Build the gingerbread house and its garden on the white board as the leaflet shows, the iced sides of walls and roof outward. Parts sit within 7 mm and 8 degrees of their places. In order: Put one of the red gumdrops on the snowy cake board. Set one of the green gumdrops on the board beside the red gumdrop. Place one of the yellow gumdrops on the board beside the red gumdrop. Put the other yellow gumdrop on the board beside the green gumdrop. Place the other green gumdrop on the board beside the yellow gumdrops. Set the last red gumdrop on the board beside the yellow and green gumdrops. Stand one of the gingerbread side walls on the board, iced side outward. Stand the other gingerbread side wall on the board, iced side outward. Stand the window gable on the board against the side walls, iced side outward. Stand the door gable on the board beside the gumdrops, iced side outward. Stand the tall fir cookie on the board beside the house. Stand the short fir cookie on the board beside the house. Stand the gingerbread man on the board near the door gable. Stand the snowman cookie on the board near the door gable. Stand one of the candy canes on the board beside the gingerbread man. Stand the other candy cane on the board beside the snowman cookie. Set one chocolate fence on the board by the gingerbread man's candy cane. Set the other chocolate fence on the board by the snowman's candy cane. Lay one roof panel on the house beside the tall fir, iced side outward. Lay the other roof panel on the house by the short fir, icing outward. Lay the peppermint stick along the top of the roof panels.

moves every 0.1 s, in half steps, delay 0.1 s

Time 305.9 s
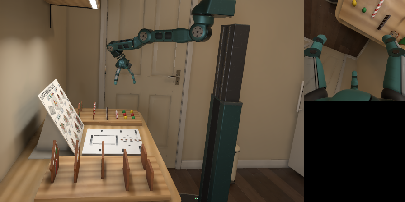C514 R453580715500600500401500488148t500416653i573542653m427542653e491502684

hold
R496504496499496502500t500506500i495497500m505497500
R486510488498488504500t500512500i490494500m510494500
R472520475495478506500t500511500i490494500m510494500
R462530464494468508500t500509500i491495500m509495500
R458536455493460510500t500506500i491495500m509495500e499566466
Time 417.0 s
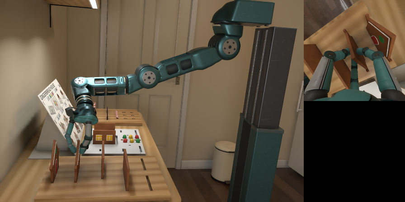C514 R443604473496592462437528573014t500486653i513508653m485508652e497542521

Rt500506499i500500499m504498500
Rt500506499m504498500
Rt500506499m504498500
Rt500506500m504498500
Rm504498500
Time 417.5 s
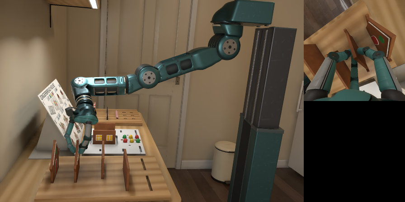C514 R443604473496592462437528573008t500492653i515509653m490506652e497542521

Ri499499499m504498500
Rm505497500
Rt500506497i495497498m504498498
Rt500510494i489493494m509495493
Rt500515492i483490491m515491489
Rt500515491i482490490m516491489
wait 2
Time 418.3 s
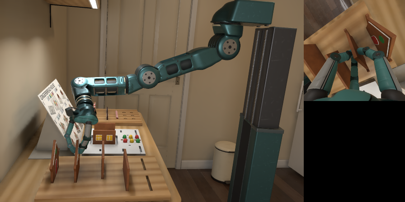C514 R443604473496592462437528573003t500494653i514508652m494504652e497542521

R500486500
R498474499
R497470501499498504500
R499474504497496510500
R502486513497492522500
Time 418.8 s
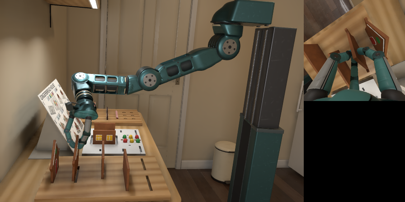C514 R442598473494592461435526571003t500494653i514508652m494504652e499546522

R504494520495486536500
R512500527493484546500
R519500533496484551500
R527504540497484556500
R534504545497482560500
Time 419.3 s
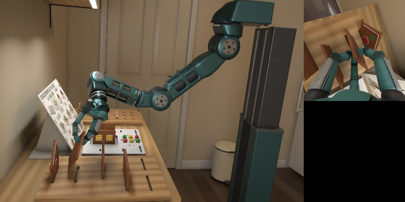C514 R445598481462580454420497560003t500494653i514508652m494504652e516570528

R538502546502480559500
R533496547504480558500
R523492545507476557500
R509490543510472554500
R496488543512468552500
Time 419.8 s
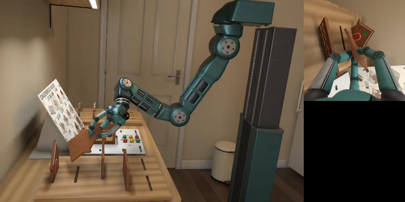C514 R452596494436553445423451541003t500494653i514508652m494504652e535584536

R487486540515466551500
R479488539519464546500
R477492539522460543500
R473494537525458540500
R471498537528456537500
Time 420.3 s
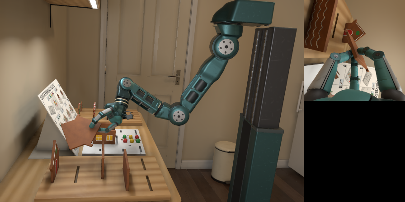C514 R447594504440537429444418505003t500494653i514508652m494504652e532582541

R469500536532456531500
R469500536533454528500
R469496536534454524500
R470492534537454521500
R474486534539454515500
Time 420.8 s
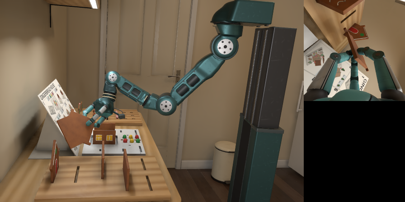C514 R439593514463548421474413459003t500494653i514508652m494504652e517572545

R478482535542454514500
R480478536543456510500
R484474535544458506500
R486470536547460505500
R488470536551462504500
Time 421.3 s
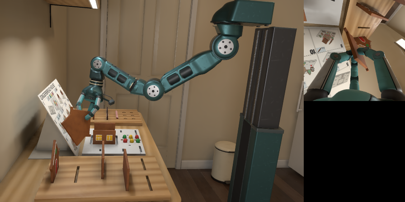C514 R434588525489577437506437423003t500494653i514508652m494504652e503556543

R488476536553466505500
R488486538553468505500
R489496541554468503500
R492504544554470501500
R496512545555472499500
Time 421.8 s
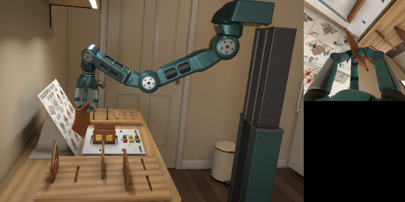C514 R431585537500598480534482408003t500494653i514508652m494504652e499549534

R502520545557472500500
R505524544555474499500
R507528542551474498500
R511528537546478496500
R513526532537482497500
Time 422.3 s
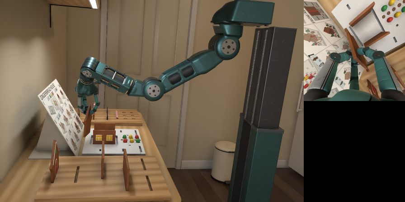C514 R433592550501596530556524421003t500494653i514508652m494504652e505558528

R510520522524488497500
R506514515515494499500
R502506507509496499500
R501504503
hold
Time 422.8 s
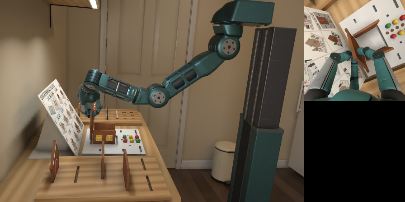C514 R434595554501590543562533429003t500494653i514508652m494504652e509562527

hold
hold
hold
R502504501
R502510501500498500500
R501512503
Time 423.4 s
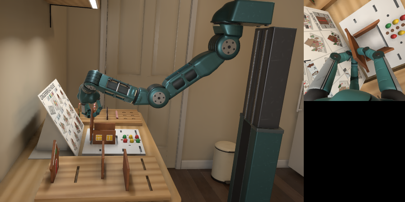C514 R434596554500590543562533429003t500494653i514508652m494504652e509563527

R501510503
R500510500
R500510500
R500510500
R500510500
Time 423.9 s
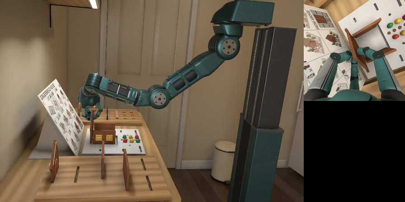C514 R434599555500590543563533429003t500494653i514508652m494504652e510563528

R501506496
R502504492
R501504496
R499506502496498501500
R498508506494498500500
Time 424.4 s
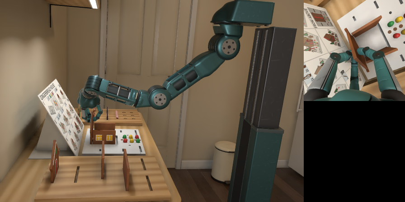C514 R434601554500591541563532429003t500494653i514508652m494504652e510564528

R499508508494500498500
R499508508496500499500
R499508504497500501500
R500506500
R500502500
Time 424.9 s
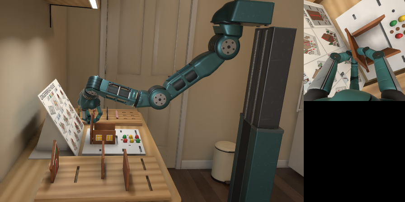C514 R434604555500592538563530428003t500494653i514508652m494504652e510564529

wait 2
R500500500t500511494i487493493m512493492
Rt500504498i496497498m504498498
Rt500499500i501500500m499500500
Rt500499500m499501500
Rt500498500i501501500m499501500
Rt500498499i501501499m498501499
Rt500493499i504503499m495503499
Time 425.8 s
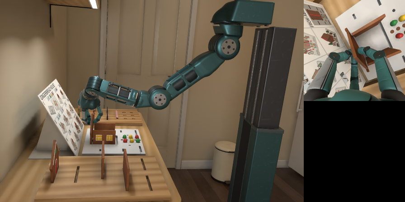C514 R434604555500592538563530428009t500491653i517510653m491505652e510564529

Rt500485499i509505499m490506500
Rt500488500i508504500
Ri504502501
Ri500500501
Ri497498500
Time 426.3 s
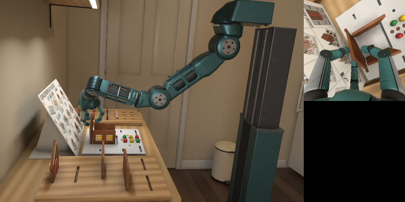C514 R434604555500592538563530428031t500478652i524514653m482511652e510564529

Ri496498500
Ri496498500
hold
Rm499500500
R501498498
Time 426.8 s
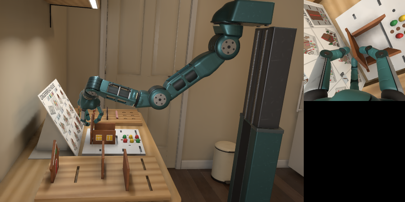C514 R434604555500592538563530428028t500478652i520511653m481511652e510564529

R502486494
R502470488t500497500i502501500m497502500
R503460484
R504456482
R504452480
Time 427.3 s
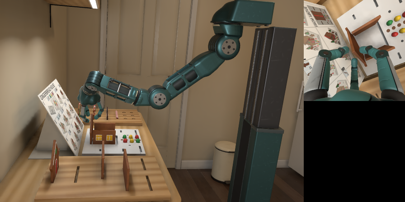C514 R435596552500592538563530428033t500475652i521512653m478513652e509563527

R502454475499498497500
R495466456497488495500
R488480433496478492500
R484486413494472492500
R484486400494468492500
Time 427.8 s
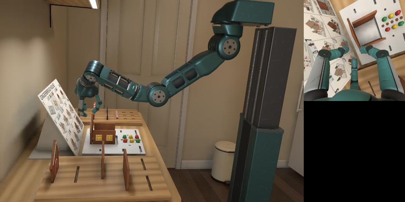C514 R433587537499593536574525437034t500475652i522512653m478513652e507559521

R487486397494466492500
R487486397492466493500
R489488400492466493500
R489488400492466493500
R489490398491464495500
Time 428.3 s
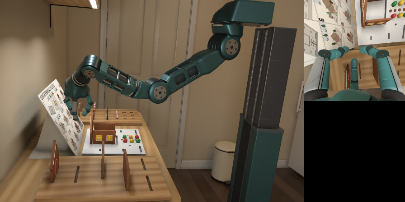C514 R429584509495596529592515464034t500475652i522512653m478513652e506552510

R490492396491462495500
R492496396491462495500
R491500398490462497500
R491508406492464499500
R489512412492464499500
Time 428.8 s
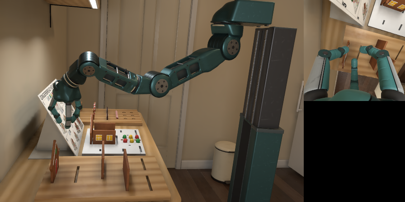C514 R427584480490598519599510497034t500475652i522512653m478513652e506544500

R489518431492468499500
R490520448491476501500
R492518468493484502500
R495512482497490501500
hold
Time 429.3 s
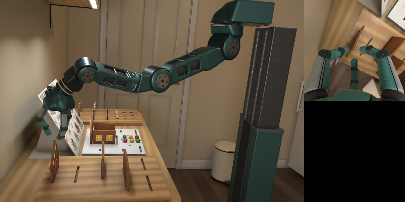C514 R424588467487598512598511517034t500475652i522512653m478513652e506540497

hold
R500500500
hold
hold
hold
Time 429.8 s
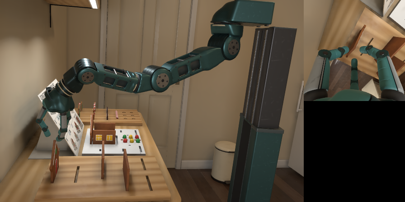C514 R424588467487598512598511518034t500475652i522512653m478513652e506540497

R499516502500498500500
R501534503
R501546504501498498500
R498548506
R498544508
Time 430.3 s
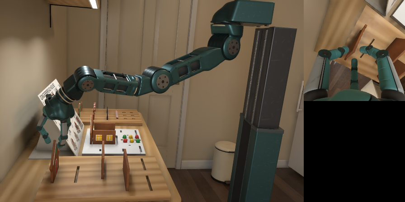C514 R424597468488598512598510519034t500475652i522512653m478513652e506541497

R500536506
R501526504
R499516502
hold
hold
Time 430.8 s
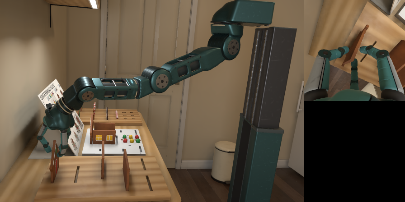C514 R424604469487598512598510519034t500475652i522512653m478513652e505541498

R499500502
Rt500505500i495497500m504498500
hold
Rt500505500m504498500
Rt500505500i495497500m504498500
Rt500505500i495497500m504498500
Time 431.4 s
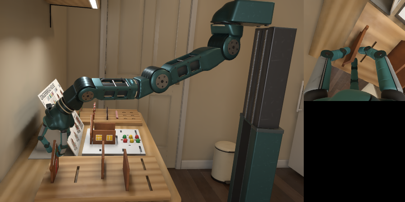C514 R424604469487598512598510519024t500480652i517510653m482511652e505541498

Rt500505500i495497500m504498500
Rt500505500i495497500m504498500
Rt500503500i495497500m504498500
Rt500500499i494497499m504498500
Ri493496499m504497500
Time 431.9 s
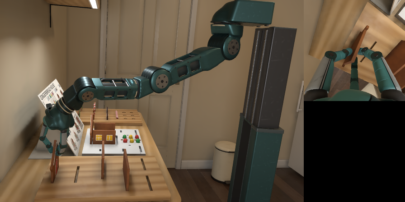C514 R424603469487598512598510519012t500485653i512507654m487508653e505541498

Rt500500499i493496499m505497500
Rm505497500
Rm505497500
Ri496498498
Rt500507497i490494494m507496495
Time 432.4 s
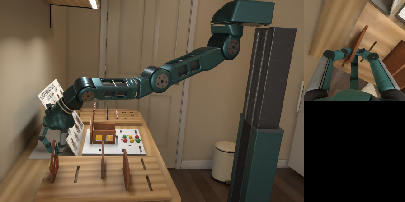C514 R424604469487598512598510519007t500482653i507504654m492504654e505541498

Rt500512495i484491490m512493491
Rt500515493i481489487m516491488
hold
Ri481489487
Rt500514493
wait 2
R500484500
R500472500
R500468500496504501500
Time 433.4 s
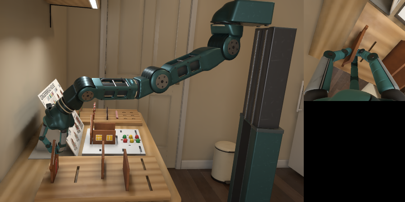C514 R424602469487598512598510519003t500484653i506503653m494504652e506542498

R501468504489512501500
R502466513476528503500
R504466520463546505500
R509466530452558505500
R515466538443562507500
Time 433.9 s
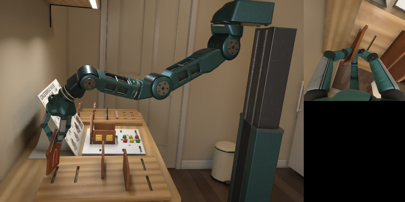C514 R425593471485599493599514490003t500484653i506503653m494504652e509553505

R522474543441564508500
R526480544441564508500
R527486545441564508500
R529490545441564508500
R529494545441564508500
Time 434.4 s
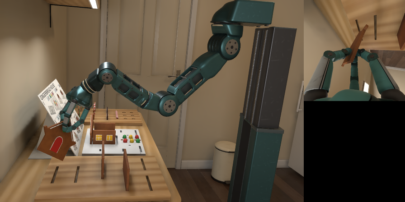C514 R431587482462581456573497431003t500484653i506503653m494504652e521572518

R531494546439564507500
R533494547438564509500
R535494547440562510500
R535494547439562507500
R533494547439564507500
